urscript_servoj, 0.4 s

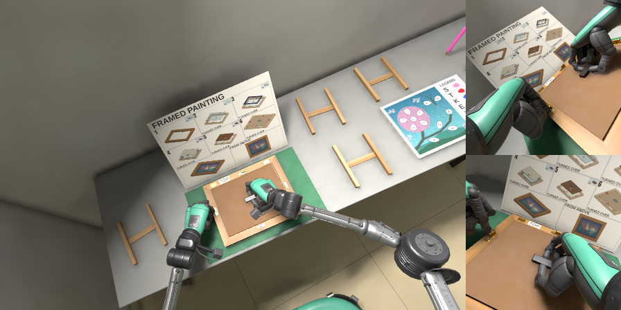R joints 71 26 -71 79 44 -48 62, 649 -5 18, 3 40 -92, 100 2 4, 4, tips 19 33 105, 19 60 108, 6 45 63, -10 43 56, -22 42 51. L joints 59 44 -56 85 63 -30 5, 661 137 37, 27 -28 -92, -82 43 -37, 0, tips 21 -44 80, 18 -46 124, 6 -44 74, -10 -40 67, -22 -38 60. Torso joints 198. Base. Camera 380 13 1009, 42 -2 -91, -37 -92 -15
servoj([1.2314, 0.4582, -1.2406, 1.3724, 0.7661, -0.8300, 1.0811]) # right
rq_move(244) # right
set_thumb([0.019, 0.033, 0.105]) # right
set_index([0.019, 0.060, 0.108]) # right
set_middle([0.006, 0.045, 0.063]) # right
set_ring([-0.010, 0.043, 0.056]) # right
set_little([-0.022, 0.042, 0.051]) # right
servoj([1.0227, 0.7598, -0.9822, 1.4834, 1.1050, -0.5274, 0.0900]) # left
rq_move(255) # left
set_thumb([0.021, -0.044, 0.080]) # left
set_index([0.018, -0.046, 0.124]) # left
set_middle([0.006, -0.044, 0.074]) # left
set_ring([-0.010, -0.040, 0.067]) # left
set_little([-0.022, -0.038, 0.060]) # left
set_torso([0.198])
set_base([0.000, 0.000, 0.0000])

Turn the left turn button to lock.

servoj([1.2118, 0.4409, -1.2559, 1.3319, 0.7557, -0.8122, 1.0813]) # right
rq_move(255) # right
set_thumb([0.020, 0.050, 0.097]) # right
set_index([0.022, 0.041, 0.096]) # right
set_ring([-0.010, 0.044, 0.056]) # right
set_little([-0.022, 0.041, 0.051]) # right
servoj([1.0143, 0.7349, -0.9789, 1.5132, 1.0251, -0.5467, 0.1662]) # left
set_index([0.017, -0.049, 0.125]) # left
set_middle([0.006, -0.043, 0.074]) # left
set_ring([-0.010, -0.040, 0.066]) # left
set_torso([0.196])
